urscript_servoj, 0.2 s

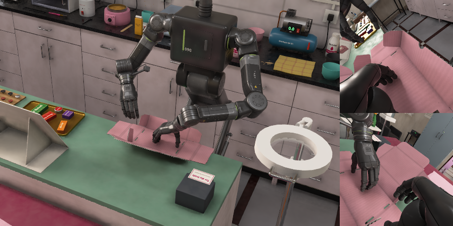R joints 19 25 -14 121 45 -81 7, 434 -130 909, 2 26 -96, 86 48 15, 52, tips 15 13 125, 21 80 125, 4 81 125, -12 80 121, -28 82 109. L joints 54 28 -63 83 87 -68 -50, 450 45 817, -6 -1 -100, 4 100 -1, 79, tips 15 -1 125, 21 -97 125, 4 -94 124, -13 -97 121, -28 -97 106. Torso joints 306. Camera 1910 685 2005, -77 -34 -54, -43 90 5
servoj([0.3315, 0.4442, -0.2358, 2.1108, 0.7918, -1.4121, 0.1244]) # right
rq_move(117) # right
set_thumb([0.015, 0.013, 0.125]) # right
set_index([0.021, 0.080, 0.125]) # right
set_middle([0.004, 0.081, 0.125]) # right
set_ring([-0.012, 0.080, 0.121]) # right
set_little([-0.028, 0.082, 0.109]) # right
servoj([0.9431, 0.4845, -1.1027, 1.4489, 1.5139, -1.1945, -0.8662]) # left
rq_move(45) # left
set_thumb([0.015, -0.001, 0.125]) # left
set_index([0.021, -0.097, 0.125]) # left
set_middle([0.004, -0.094, 0.124]) # left
set_ring([-0.013, -0.097, 0.121]) # left
set_little([-0.028, -0.097, 0.106]) # left
set_torso([0.306])

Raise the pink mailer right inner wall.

servoj([0.2849, 0.5019, -0.1601, 2.0751, 0.9983, -1.3337, -0.1056]) # right
rq_move(116) # right
set_thumb([0.016, 0.014, 0.125]) # right
servoj([0.9324, 0.4825, -1.1075, 1.4342, 1.5128, -1.1910, -0.8765]) # left
rq_move(33) # left
set_thumb([0.015, 0.001, 0.125]) # left
set_middle([0.004, -0.096, 0.125]) # left
set_little([-0.027, -0.097, 0.106]) # left
